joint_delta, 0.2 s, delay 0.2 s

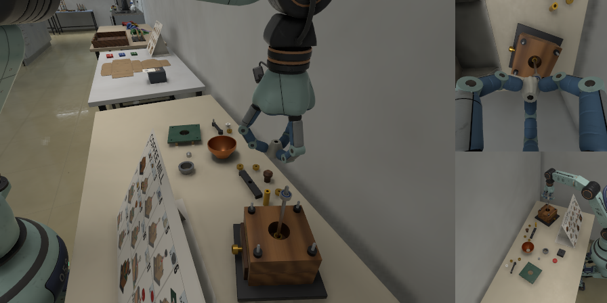R joints 19 24 64 4 82 14, 524 -170 1059, 0 0 -100, 84 -54 0, 23, tips 0 -21 132, 17 10 132, -16 8 132. Torso joints 186. Base. Camera 316 -457 1303, 30 76 -57, 93 -37 -1

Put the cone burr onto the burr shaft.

R529548459500497477485t500505497i493494495m509497495 B500500500
